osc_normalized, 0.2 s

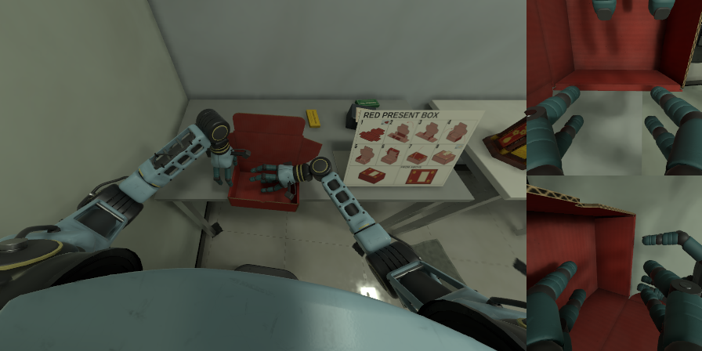R 448 69 870, -6 91 -42, -4 41 91, 72, tips 19 -49 135, 19 40 136, -19 40 136, -19 -43 137. L 453 188 891, 0 0 -100, -100 -4 0, 75, tips 19 47 132, 19 -45 132, -19 -44 132, -19 44 132. Base. Head 8 58. Camera 123 10 1431, 52 7 -85, 14 -99 0

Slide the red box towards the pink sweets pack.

[0.001, -0.024, 0.009, -0.174, -0.045, 0.012, -0.82, 0.000, -0.153, -0.027, 0.000, 0.271, -0.014, 0.000, 0.268, -0.014, 0.000, -0.260, -0.021, -0.004, 0.000, 0.002, 0.000, 0.000, 0.000, -0.22, 0.000, 0.043, -0.007, 0.000, -0.079, -0.003, 0.000, -0.082, 0.003, 0.000, 0.085, -0.002, 0.000, 0.000, 0.000, 0.000, 0.000]
